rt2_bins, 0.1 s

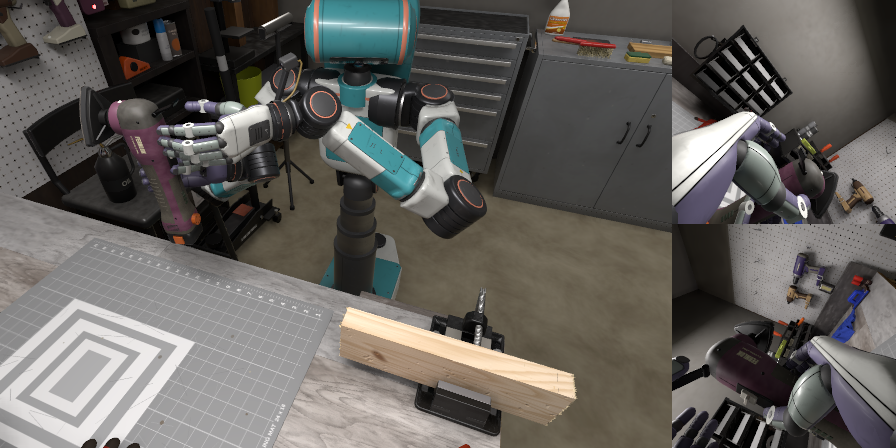R 601 -182 276, 93 12 35, 13 -99 -1, 44, tips 15 15 123, 20 74 123, 3 73 123, -12 73 119, -28 73 107. L 590 -120 368, 21 -98 5, -98 -21 1, 80, tips 15 0 122, 21 -94 121, 4 -95 123, -13 -96 119, -28 -95 102. Camera 1033 294 634, -72 -26 -64, -35 94 1

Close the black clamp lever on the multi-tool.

0 128 128 128 128 128 128 174 128 128 128 128 128 128 128 128 128 128 128 128 128 128 128 129 127 133 148 132 127 37 128 128 128 128 128 128 128 128 128 128 128 128 128 128 128
